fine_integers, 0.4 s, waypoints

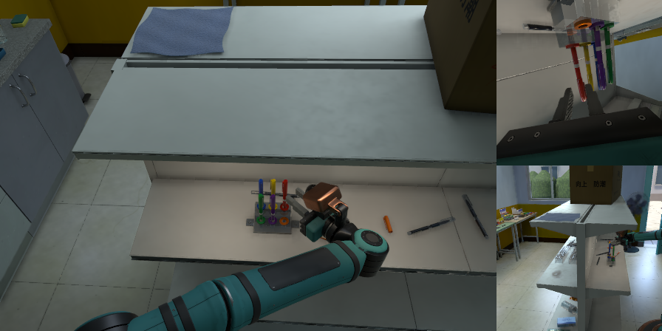R 604 -25 139, 27 96 -8, -96 27 -4, 24. Base. Camera 69 -292 923, 53 41 -74, 58 -82 -4
60358,-2481,13945,-10756,13712,9452,2423,0,0,0

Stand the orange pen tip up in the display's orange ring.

61654,-10968,9012,-16537,16465,6953,2423,-10,17,1
